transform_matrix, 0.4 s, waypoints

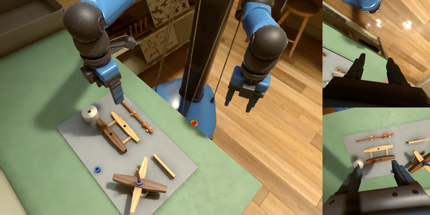R 583 5 231, -4 4 -100, 20 98 3, 76. L 366 327 186, 5 6 -100, -22 97 5, 54. Base. Camera 816 327 724, -46 -29 -84, -57 82 4
right matrix: -0.978 0.204 -0.038 0.583 0.203 0.978 0.044 0.005 0.046 0.035 -0.998 0.231; gripper: 0.076
left matrix: -0.974 -0.221 0.049 0.366 -0.218 0.974 0.062 0.327 -0.061 0.050 -0.997 0.186; gripper: 0.054
base: 0.000 0.000 0.000

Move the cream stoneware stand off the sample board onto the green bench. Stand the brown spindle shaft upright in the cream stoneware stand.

right matrix: -0.808 0.583 -0.087 0.594 0.569 0.810 0.144 -0.037 0.155 0.067 -0.986 0.208
left matrix: -0.774 -0.621 0.119 0.426 -0.595 0.779 0.199 0.216 -0.216 0.083 -0.973 0.175; gripper: 0.028
